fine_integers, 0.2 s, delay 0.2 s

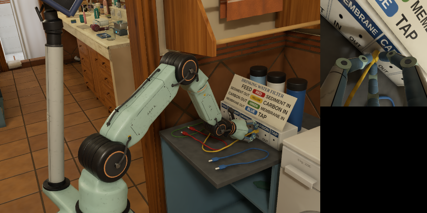R 699 -43 767, 89 -15 -44, -6 -98 20, 13, tips 0 -11 147, 17 10 146, -11 5 147. Base. Camera -432 -716 1487, 60 69 -41, 73 -68 -7
69904,-4317,76743,24984,792,15365,1276,0,-1111,14665,1693,982,14640,-1146,487,14693,0,0,0

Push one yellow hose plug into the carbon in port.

69747,-4357,76750,24916,779,15442,0,0,-404,14424,1664,975,14628,-144,-276,14145,-8,2,1
